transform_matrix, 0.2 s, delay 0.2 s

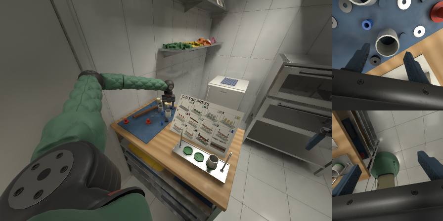R 670 -213 1200, 0 0 -100, 0 -100 0, 110. L 752 600 1002, 0 0 -100, 72 -69 0, 66. Base. Head 42 34. Camera 129 62 1541, 61 55 -57, 67 -74 0
right matrix: 1.000 -0.001 -0.002 0.670 -0.001 -1.000 0.000 -0.213 -0.002 0.000 -1.000 1.200; gripper: 0.110
left matrix: 0.691 0.723 -0.002 0.752 0.723 -0.691 0.000 0.600 -0.002 -0.001 -1.000 1.002; gripper: 0.066
base: 0.000 0.000 0.000
head: 0.733 0.597

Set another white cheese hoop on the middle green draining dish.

left matrix: 0.691 0.723 -0.002 0.751 0.723 -0.691 0.001 0.601 0.000 -0.002 -1.000 0.964
